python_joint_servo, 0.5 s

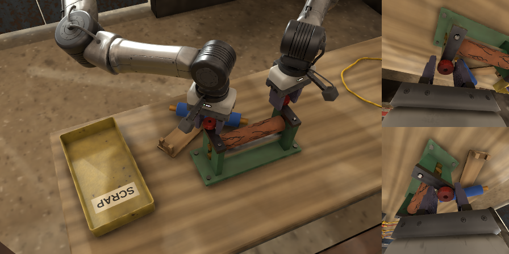R joints 74 15 -66 67 -113 101 90, 642 -91 143, 0 1 -100, -69 -72 -1, 39. L joints 80 19 -79 68 78 -94 -124, 642 109 143, 0 0 -100, 14 -99 0, 39. Torso joints 339. Base. Camera 1078 -319 738, -58 24 -78, 38 93 0
right.servo_j([1.285, 0.261, -1.148, 1.163, -1.967, 1.758, 1.565])
right.gripper.move(0.039)
left.servo_j([1.399, 0.332, -1.374, 1.186, 1.365, -1.640, -2.170])
left.gripper.move(0.039)
torso.move(0.339)
base.move(0.000, 0.000, 0.000)

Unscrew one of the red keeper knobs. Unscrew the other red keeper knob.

right.servo_j([1.256, 0.243, -1.089, 1.156, -2.025, 1.796, 2.240])
right.gripper.move(0.000)
left.servo_j([1.407, 0.335, -1.391, 1.187, 1.378, -1.629, -2.860])
left.gripper.move(0.000)
